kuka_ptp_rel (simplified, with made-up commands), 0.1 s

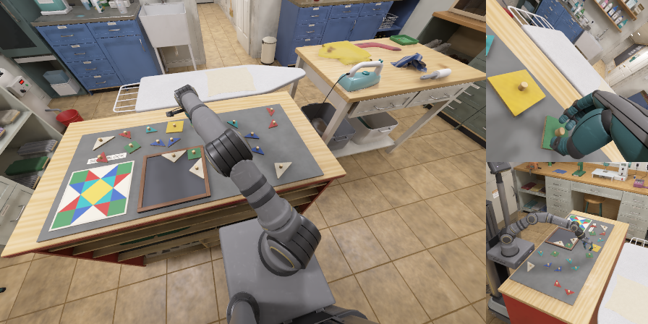R joints -36 48 -25 58 8 40 18, 651 220 65, 2 1 -100, 100 3 3, 21, tips 13 22 104, 18 57 106, 3 56 105. Torso joints 492. Base. Head -14 54. Camera 10 142 574, 56 -14 -81, -25 -97 0

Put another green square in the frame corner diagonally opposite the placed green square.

PTP_REL {A1 0.69, A2 2.02, A3 -0.67, A4 -3.42, A5 -0.12, A6 1.93, A7 1.87}
GRIP(21.7)
